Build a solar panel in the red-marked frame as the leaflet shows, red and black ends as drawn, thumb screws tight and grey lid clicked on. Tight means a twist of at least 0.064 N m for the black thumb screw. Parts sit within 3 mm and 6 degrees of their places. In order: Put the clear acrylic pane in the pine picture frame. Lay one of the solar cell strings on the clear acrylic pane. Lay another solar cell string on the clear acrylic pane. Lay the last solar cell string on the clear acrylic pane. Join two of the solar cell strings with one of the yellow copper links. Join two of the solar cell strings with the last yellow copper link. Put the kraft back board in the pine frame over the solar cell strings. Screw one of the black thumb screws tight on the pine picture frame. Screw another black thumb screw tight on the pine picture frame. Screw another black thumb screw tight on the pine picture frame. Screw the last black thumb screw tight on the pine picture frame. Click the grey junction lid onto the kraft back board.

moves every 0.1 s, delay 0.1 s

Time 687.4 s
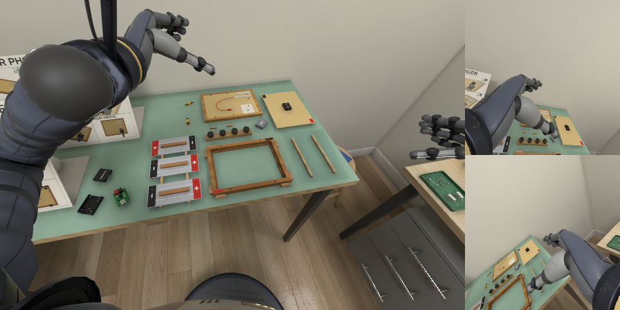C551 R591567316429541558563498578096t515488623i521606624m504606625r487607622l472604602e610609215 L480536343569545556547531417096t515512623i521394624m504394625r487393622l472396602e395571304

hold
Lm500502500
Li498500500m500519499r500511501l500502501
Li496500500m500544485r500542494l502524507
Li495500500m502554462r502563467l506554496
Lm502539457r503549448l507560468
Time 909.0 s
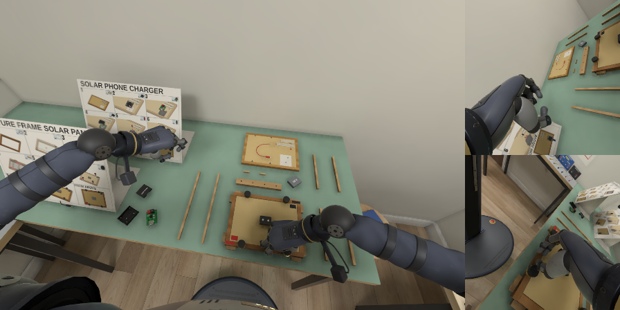C551 R532658286500600500400500498014t514537622i524567625m506567625r490541565l478539558e622594248 L452620347512594532417527451010t518471606i518435607m507457574r490460566l479461559e372584262

R511501499t499486503
R511501496t502487502
R509501492t505489502
R505500491t506494501
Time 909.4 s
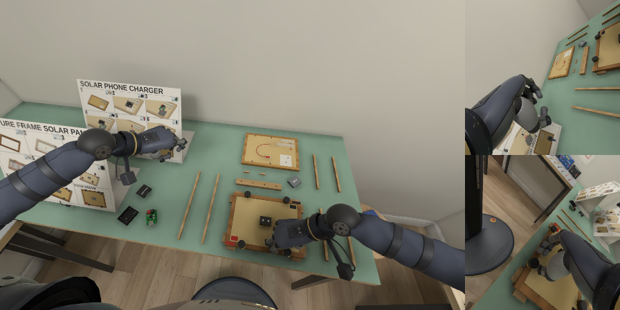C551 R537658286500600500400500498027t509524624i524567625m506567625r490541565l478539558e624591246 L451620346512594532417527451010t518471606i518435607m507457574r490460566l479461559e371584262

R500500491t506498501
R497500492t504501500
R495500493t502505500
R493500495t501507499
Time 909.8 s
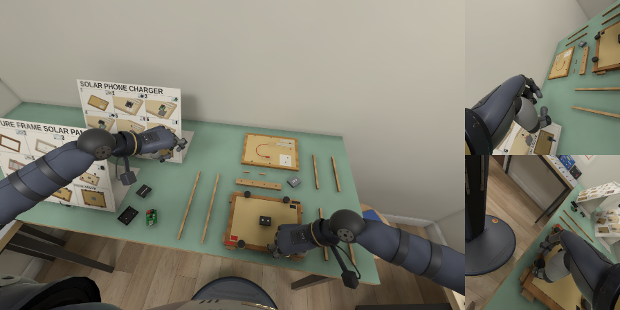C551 R537658282500600500400500498032t516519625i524567625m506567625r490541565l478539558e625590244 L451620347512594532417527451010t518471606i518435607m507457574r490460566l479461559e371584262

R491500498t500508499
R490500501t500509499
R490500504t498510499
R492500508t496510498
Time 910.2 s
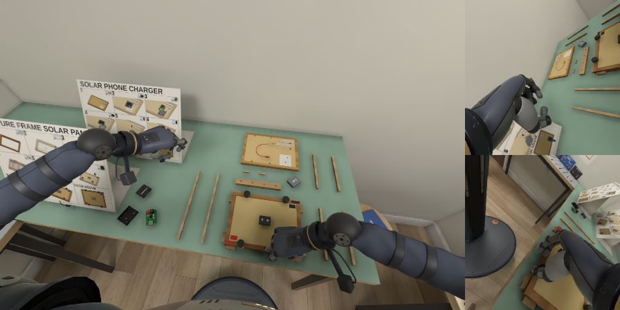C551 R534658281500600500400500498031t519521625i524567625m506567625r490541565l478539558e623592245 L451619347512594532417527451010t518471606i518435607m507457574r490460566l479461559e371584263

R496500511t494508498
R499499513
R503499513t491500500
R507501511t492495501
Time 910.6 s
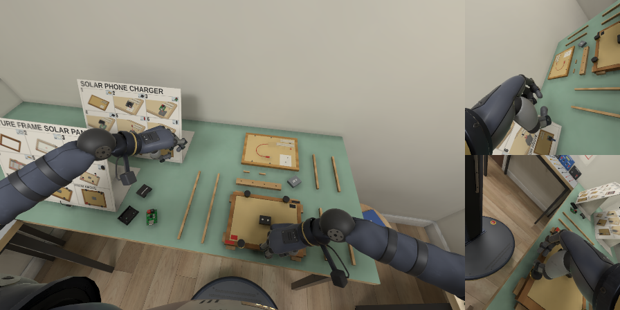C551 R532658284500600500400500498017t519535622i524567625m506567625r490541565l478539558e622594248 L452619347512594532417527451010t518471606i518435607m507457574r490460566l479461559e372584263

R510502507t494492502
R512501503t496490502
R512501499t499488502
R510501496t503489502
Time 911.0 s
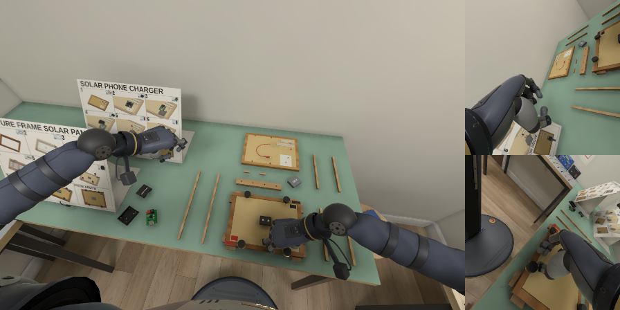C551 R534658286500600500400500498018t509534623i524567625m506567625r490541565l478539558e623593247 L452620346512594532417527451010t518471606i518435607m507457574r490460566l479461559e372584262

R507501493t505492502
R505500492t506495501
R506500494t507498501
R508500497t506501500
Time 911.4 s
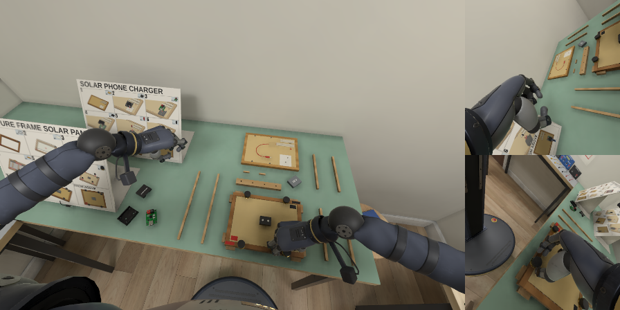C551 R537658284500600500400500498030t511522625i524567625m506567625r490541565l478539558e625590245 L451620346512594532417527451010t518471606i518435607m507457574r490460566l479461559e371584262

Rt502504500
R502501501t500505499r500500501l501500501
hold
hold
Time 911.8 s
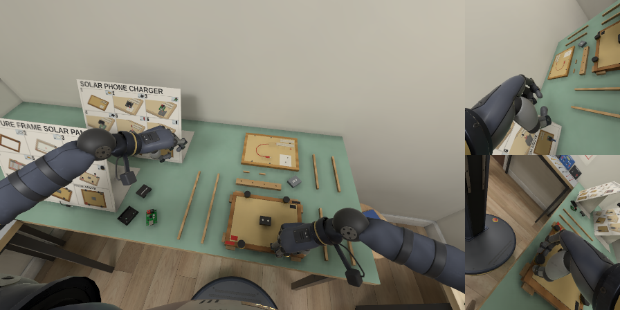C551 R539658284500600500400500498027t516525625i524567625m506567625r490541565l478539559e626589244 L451620347512594532417527451010t518471606i518435607m507457574r490460566l479461559e371584262

Rt499504500i500496500m500496500
Rt499504500
Rt499504500i500495500m500495500
Rt500499500i500495500m500495500
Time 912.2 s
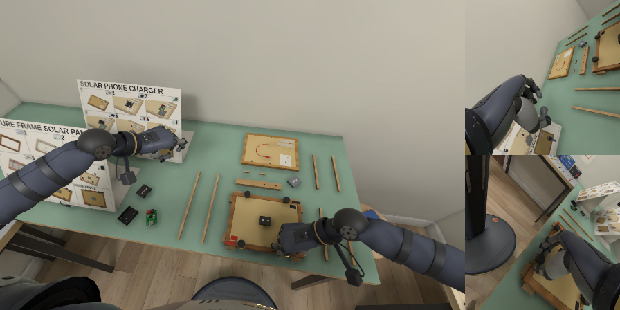C551 R539659284500600500400500498020t515529624i524563625m506563625r490541566l479539559e626589244 L451620347512594532417527451010t518471606i518435607m507457574r490460566l479461559e371584262

Ri500497500m500500501
Rt500506498i499499499m500499499
Rt501513497i499497499m500497498r500500497l500500498
Ri499497499m500496498
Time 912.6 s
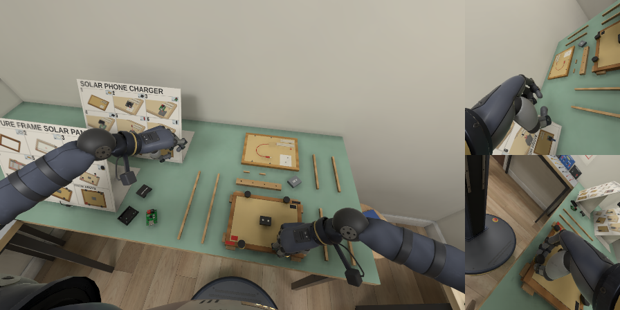C551 R540659284500600500400500498018t515529624i524562625m506562625r490541565l479539559e626589244 L452620347512594532417527451010t518471606i518435607m507457574r490460566l479461559e372584262

Rt501510498i499496499r500500497l501500497
Ri499495498m499495498r500500497 L500500500
Rl501500498
Rt501510497r500500497l500500498
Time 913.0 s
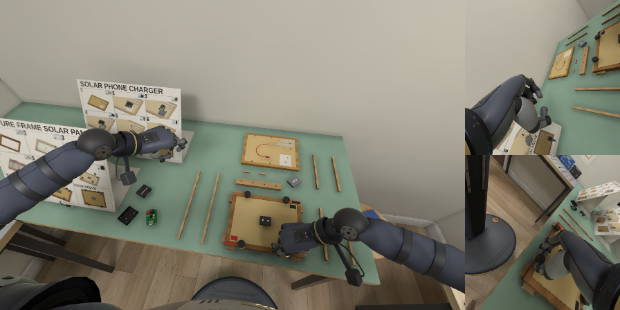C551 R540659284500600500400500498017t515530624i524562625m506562625r490541561l479539556e626589244 L452620347512594532417527451010t518471606i518435607m507457574r490460566l479461559e371584262

Rt501511497l500500498
Rr499500497l500500498
Rl500501498
Ri499494498r500501498
Rt500512497l500501499
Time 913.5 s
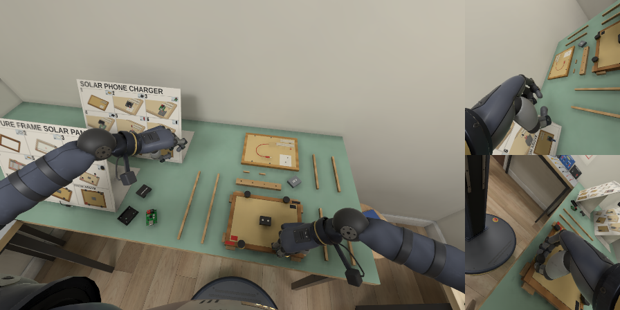C551 R539659284500600500400500498017t515530624i524562625m506562625r490540558l479540552e626589244 L452620347512594532417527451010t518471606i518435607m507457574r490460566l479461559e371584262

Rr500501499l500501499
Rr499501499
Rm500495498l500501499
Rt501513496r500501499
Rr500501499
Ri499494498
Ri499493498m500494498
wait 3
Rt501514496
Rt500501499i501501499m498501499r500499501l500500501
Rt500495500i503504500m497504500r500499502l500499502
Rt498496500i504502500m500505500r500499503
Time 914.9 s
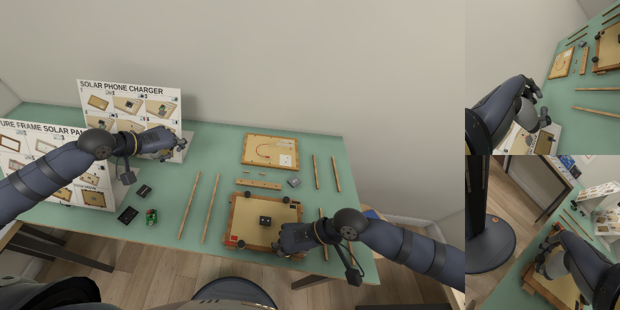C551 R539659284500600500400500498018t515529624i524563625m505563625r490542556l478542551e626589244 L452620347512594532417527451010t518471606i518435607m507457574r490460566l479461559e371584262

Rt495498500i505499500m504505500l501499502
Rt492500500i506496500m507504500r500500502
Rt492502500i504495500m507502500l501500502
Rt496505500i501495500m504499500r500500501
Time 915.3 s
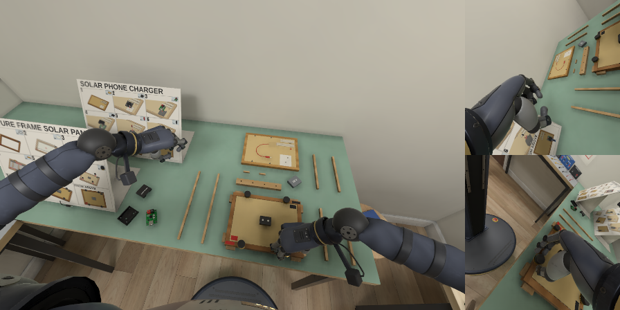C551 R539659284500600500400500498023t508527624i531562625m509569625r490541559l478541554e626589244 L452620347512594532417527451010t518471606i518435607m507457574r490460566l479461559e372584262

Rt502511499i497493499m501493499r500500501
Rt507517497i494491498m498489498
Rt510515497i494493498m497489497r500500501
Ri495495498
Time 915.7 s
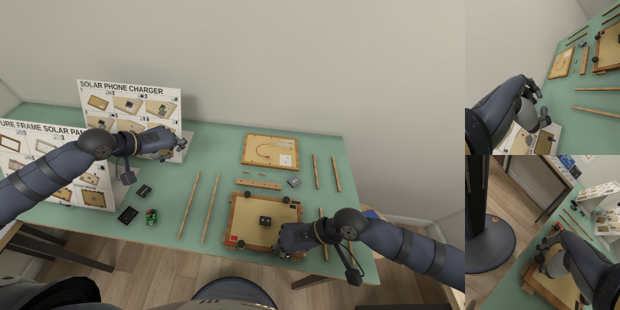C551 R539659284500600500400500498013t508532624i529556625m512564625r490541561l479541555e626589244 L452620347512594532417527451010t518471606i518435607m507457574r490460566l479461559e371584262

Rt510514496m498491497l500500501
Ri495495498m497491497
Rt509515495i495495498m496490497
Rt509516494i494495497m495490497
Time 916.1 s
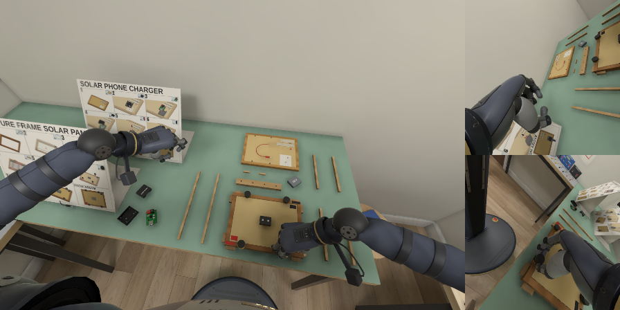C551 R539659284500600500400500498015t511531625i527559625m510563625r490541561l478541556e626589244 L452620347512594532417527451010t518471606i518435607m507457574r490460566l479461559e372584262

Rt508517494i494494497m496490497
Rt507518494i495494497m497490497
Ri496493497m498490497
Rt503501500i497501500m497499501
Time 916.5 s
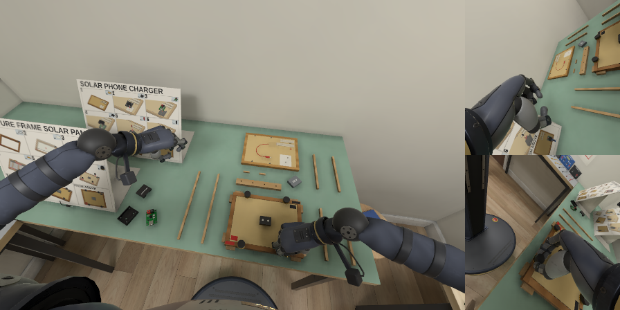C551 R539659284500600500400500498015t518530624i521563625m505559625r490541561l478541556e626589244 L452620346512594532417527451010t518471606i518435607m507457574r490460566l479461559e371584262

Rt502499500i499503500m496501501
Rt503497500i501505500m496503500
Rt500497500i503503500m498504500
Rt495497500i507500500m503506500r500500501
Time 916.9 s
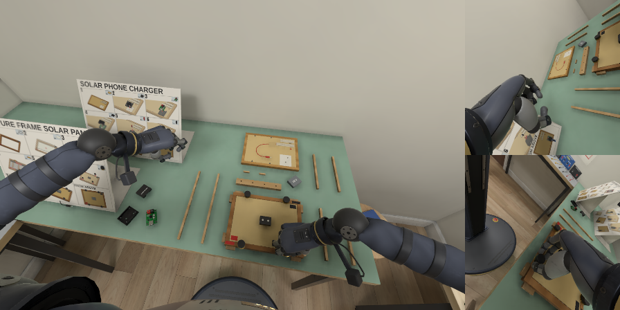C551 R539659284500600500400500498020t521528625i520567625m500560625r490541561l478541556e626589244 L452620347512594532417527451010t518471606i518435607m507457574r490460566l479461559e371584262

Rt488499500i510495500m508507500
Rt486501500i510492500m511506500
Rt490503499i505492499m509503499
Rt498509499i499492499m504497499
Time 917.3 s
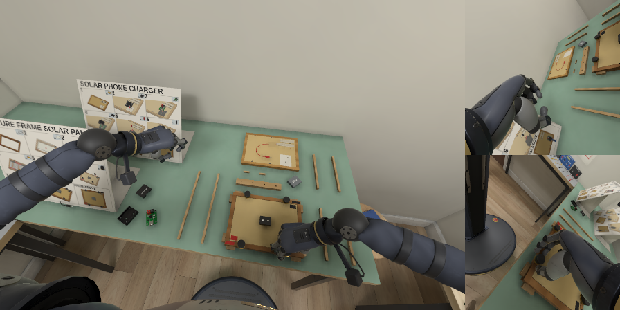C551 R539659284500600500400500498023t508527625i532561625m510568625r490541562l478541556e626589244 L452620347512594532417527451010t518471606i518435607m507457574r490460566l479461559e371584262

Rt505515497i495491498m500491498
Rt507517496i494491498m498489498
Rt510514497i495494499m497490498
Ri495495498
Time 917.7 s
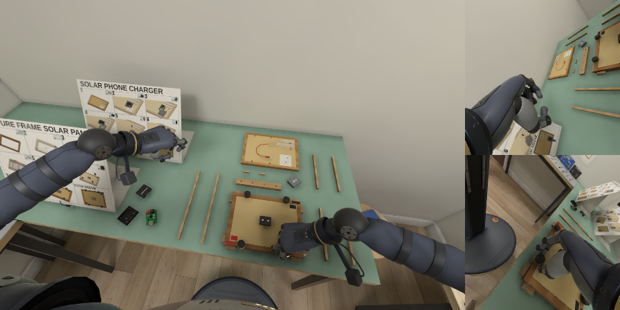C551 R539659284500600500400500498013t507532624i529556625m512564625r490541562l478541556e626589244 L452620347512594532417527451010t518471606i518435607m507457574r490460566l479461559e371584262

Rt510515496m497491497
Rt509516495i495495497m497491496
Rt509516495i494495497m496490497
Rt509517494i493494497m496490497
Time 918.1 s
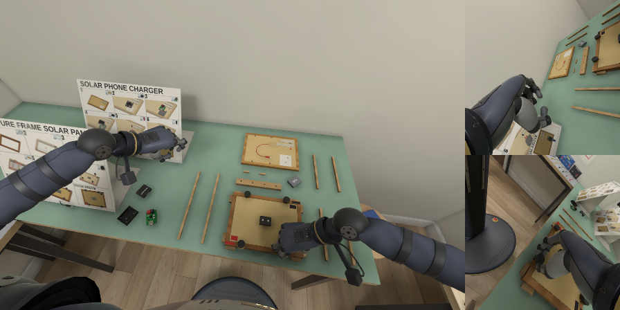C551 R539659284500600500400500498015t512531625i527560625m509562625r490541562l478541556e626589244 L452620346512594532417527451010t518471606i518435607m507457574r490460566l479461559e371584262

Ri494494497m496490497
Rt506518494i495493497m497490497
Rm498490497
Rt502500500i499502500m497500501
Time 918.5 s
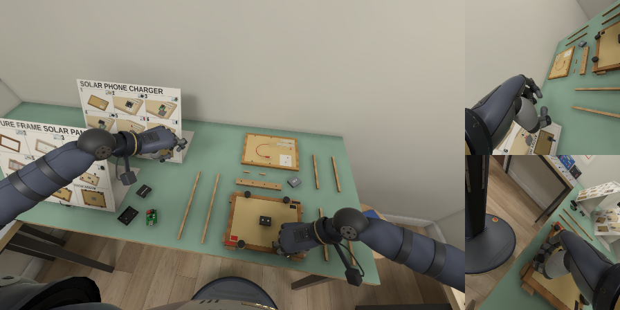C551 R539659284500600500400500498015t520531624i520563625m503558625r490541562l478541556e626589244 L452620346512594532417527451010t518471606i518435607m507457574r490460566l479461559e371584262

Rt501496500i501504500m496504501
Ri502504500
Rt497496500i505501500m501506500
Rt491498500i508497500m507507500
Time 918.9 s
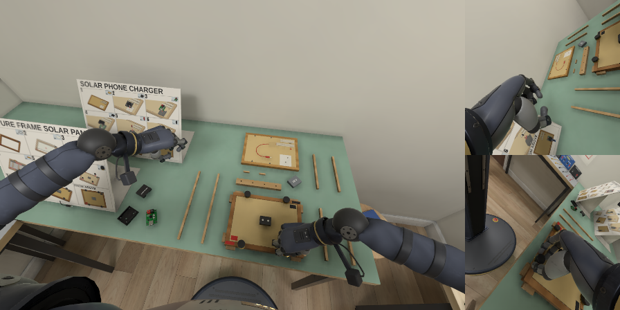C551 R539659284500600500400500498022t521528624i521567625m499561626r490541562l478541556e626589244 L452620347512594532417527451010t518471606i518435607m507457574r490460566l479461559e372584262

Rt486500500i510493500m511507500
Rt487502500i507493500m511505500
Rt495506499i502493499m506499499
Rt503513498i497492498m501493498
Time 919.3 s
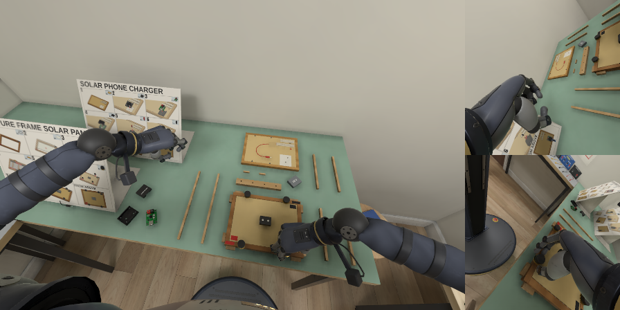C551 R539659284500600500400500498022t506528625i532560625m512569626r490541562l478541556e626589244 L452620347512594532417527451010t518471606i518435607m507457574r490460566l479461559e371584262

Rt507518496i494490497m498489497
Rt510515497i495494498m497489497
hold
Ri495495498
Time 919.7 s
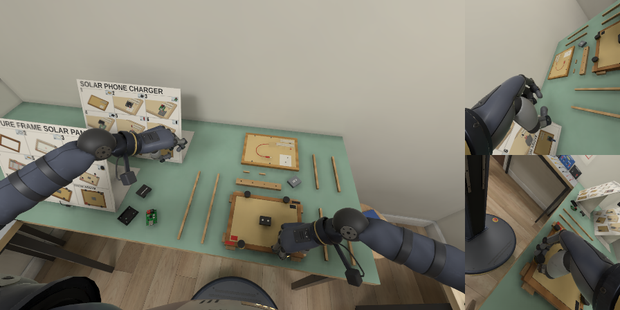C551 R539659284500600500400500498014t509532624i529557625m511563625r490541562l478541556e626589244 L452620347512594532417527451010t518471606i518435607m507457574r490460566l479461559e371584262

Rt509515495i495495498m497491497
Rt510516495i494495498m496490497
Ri494495497m495490497
Rt510517494i494494497m495489497
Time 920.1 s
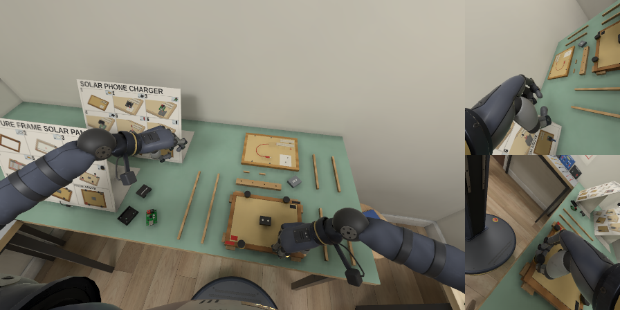C551 R539659284500600500400500498016t511531625i525560625m509562625r490541562l478541556e626589244 L452620347512594532417527451010t518471606i518435607m507457574r490460566l479461559e371584262

Rt509518494i495494497m496489497
Ri496493497
Rt507501500i498502500m497498500
Rt507498500i500504500m496501500
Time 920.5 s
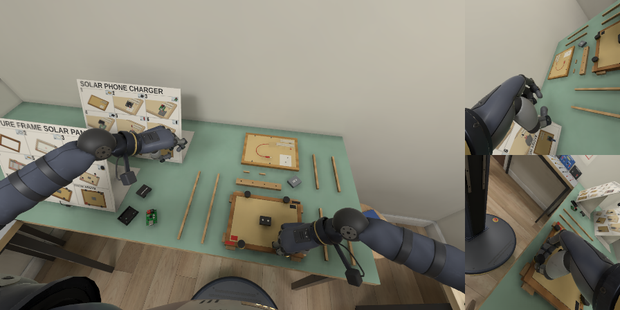C551 R539659284500600500400500498016t514530624i519563625m503559625r490541562l478541556e626589244 L452620347512594532417527451010t518471606i518435607m507457574r490460566l479461559e371584262

Rt507497500i501505500m496502500
Rt501497500i503503500m499504500
Rt494497500i507499500m504506500
Rt488499500i510494500m510507500
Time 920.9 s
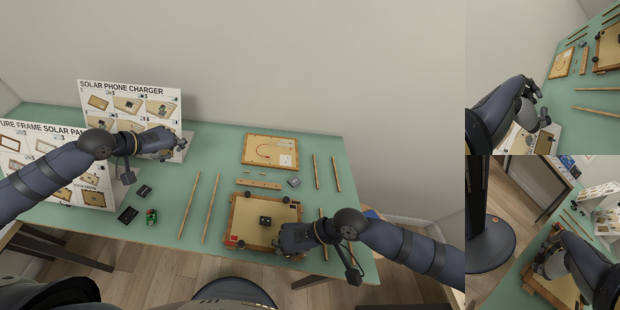C551 R539659284500600500400500498024t519526625i523567625m501563625r490541562l478541556e626589244 L452620347512594532417527451010t518471606i518435607m507457574r490460566l479461559e372584262

Rt486502500i509492500m511506500
Rt492505499i504492499m508501499
Rt499510498i499492499m503495499
Rt505516497i495491498m499490498
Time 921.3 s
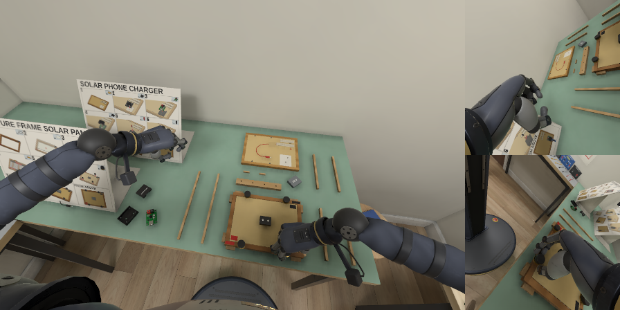C551 R539659284500600500400500498019t506529624i531559625m512568625r490541562l478541556e626589244 L452620347512594532417527451010t518471606i518435607m507457574r490460566l479461559e371584262

Rt507517496i494491498m498490498
Rt510514497i495494498m497491497
Ri495495498m497491497
Rt510515496i495495498m497491497
Rt510515495i495496497m496490496
Rt511516495i495496497m495490497
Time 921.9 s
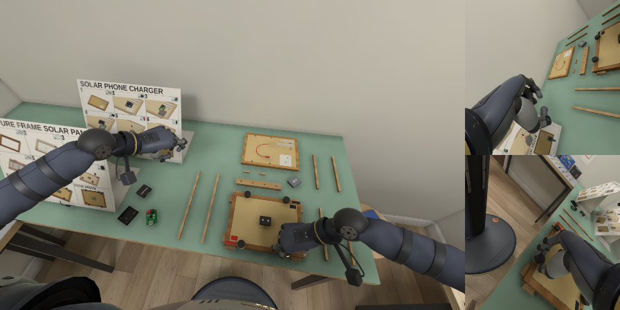C551 R539659284500600500400500498014t508532624i527558625m511563625r490541562l478541556e626589244 L452620347512594532417527451010t518471606i518435607m507457574r490460566l479461559e371584262

Rt512516495i494495497m495489497
Rt512516495i494495498m496488497
Rm497488496
Ri497494498m499488496
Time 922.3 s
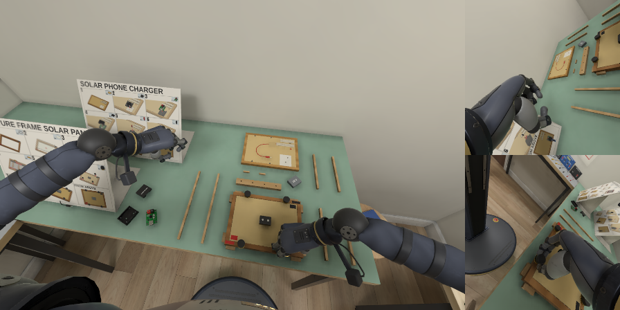C551 R539659284500600500400500497015t509531624i522560625m505562626r490541562l478541556e626589244 L452619347512594532417527451010t518471606i518435607m507457574r490460566l479461559e372584263

Rt510511497i498496498m499493497
Rt512502500i499503500m498497499
Rt513496500i500506500m496501500
Rt509496500i501504500m497504500
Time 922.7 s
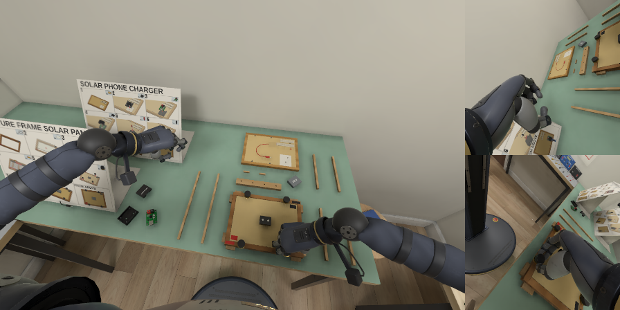C551 R539659284500600501400500497016t513530624i519564625m502558625r490541562l478541556e626589244 L452620347512594532417527451010t518471606i518435607m507457574r490460566l479461559e372584262

Rt502497500i503502500m500505500
Rt496498500i505500500m503504500
Rt494499500i505498500m504504500
Rt501500500i499500500m499500500
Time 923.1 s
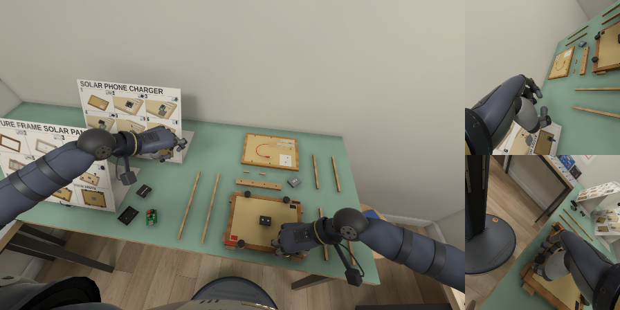C551 R539659284500600500400500498024t520526624i523567625m501563625r490541562l478541556e626589244 L452619347512594532417527451010t518471606i518435607m507457574r490460566l479461559e372584263

Rt500499500i498501500m501501500r500500501l500500501
Rt498499500i499502500m504504500r500500502l501498503
hold
R500497500t498493500i501508500m503510500r500500502l500499502
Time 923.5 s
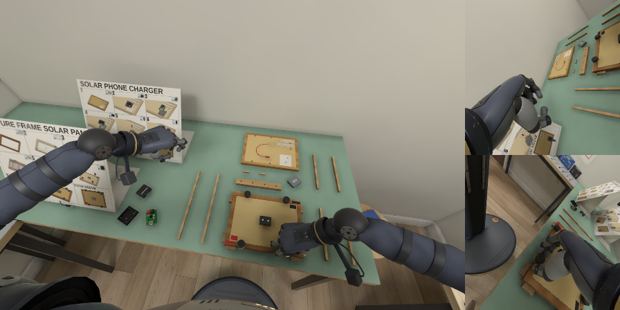C551 R539659284500600500400500498026t517525624i523568625m503566625r490541563l478540557e626589244 L452620347512594532417527451010t518471606i518435607m507457574r490460566l479461559e371584262

R500490500t499491500i500509500m501510500l500500501
R501485503501501501500r500499501
R502482507504503501500t500496500i500503500r500499501
R504484512507506502500
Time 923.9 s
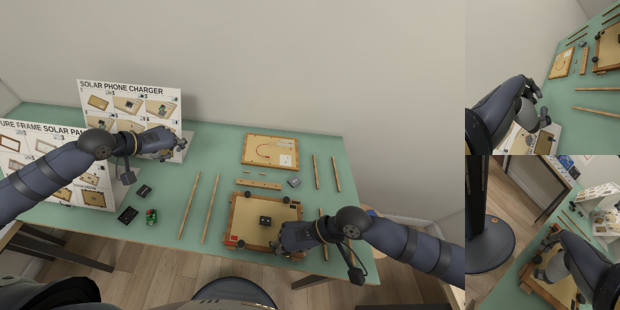C551 R540655284500600501400500499044t515518624i524576625m506577625r490541565l479539559e627587244 L452620347512594532417527451010t518471606i518435607m507457574r490460566l479461559e371584262

R507488519509509503500
R508492523511511504500
R509493525513512504500
R509494525513512504500
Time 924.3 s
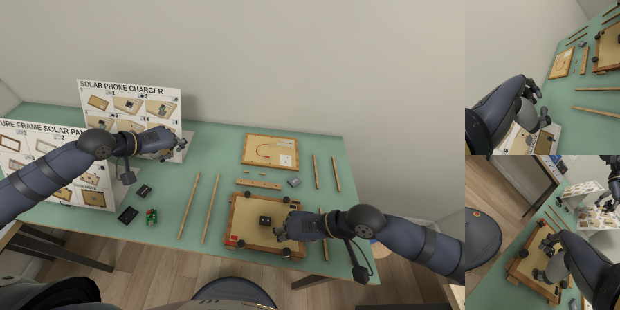C551 R542649293497599514401495511046t515516624i524577625m506578625r490540566l479539559e630583241 L452620347512594532417527451010t518471606i518435607m507457574r490460566l479461559e371584262

R508494525512512504500
R509495527511513504500
R510495530510514504500
R510496533507515504500
